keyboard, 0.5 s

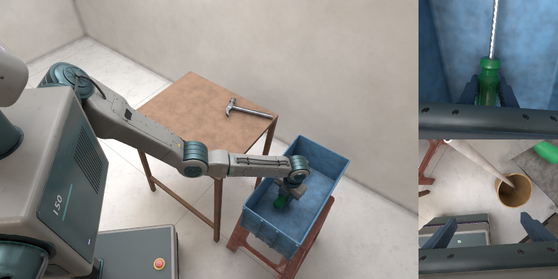R 93 919 88, 0 100 0, 10 0 -99, 110. L 296 992 529, 0 100 0, 69 0 -72, 33. Camera 1486, -1 77 64, 100 1 0

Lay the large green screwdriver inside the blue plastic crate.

L> f7 w1 x33
